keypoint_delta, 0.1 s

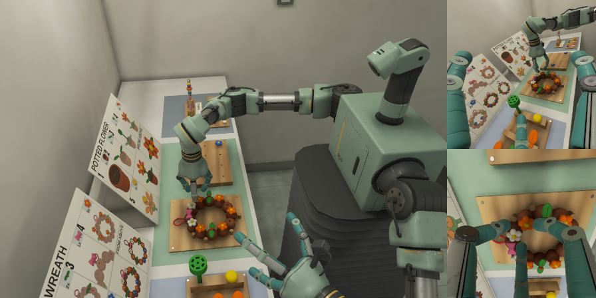R -103 789 748, 0 100 0, 89 0 -46, 39, tips 0 -27 146, 24 13 147, -24 14 147. L 72 578 401, -59 7 80, 77 -23 59, 142, tips 0 82 147, 71 -41 147, -71 -41 147. Base. Camera 871, -1 63 77, 100 1 0

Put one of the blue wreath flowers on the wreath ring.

R508500534501499512497499490t500500500i500499500m500500500 L500500500500500500500499500 B500500500
